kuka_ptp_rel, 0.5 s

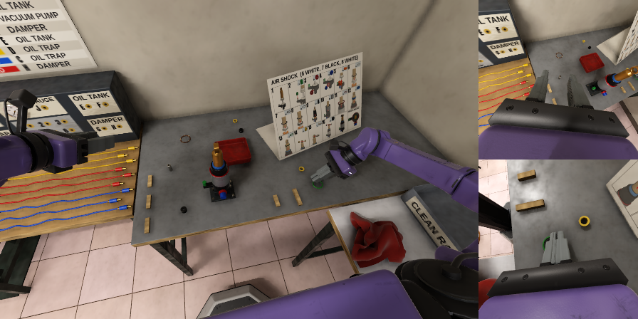R joints 45 79 113 89 101 78 -117, 450 -371 18, 1 62 -79, 100 -2 0, 2. L joints 69 84 122 131 63 59 6, 517 228 289, 69 -39 -61, -50 -87 0, 39. Torso joints 764. Base. Camera 122 -16 652, 59 -13 -80, -22 -98 0

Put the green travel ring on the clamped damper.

R: PTP_REL {A1 2.41, A2 3.12, A3 0.93, A4 6.12, A5 -1.12, A6 -0.58, A7 8.47}
R: GRIP(0.0)
L: PTP_REL {A1 -0.02, A2 0.14, A3 0.01, A4 0.06, A5 0.12, A6 -0.12, A7 -0.02}
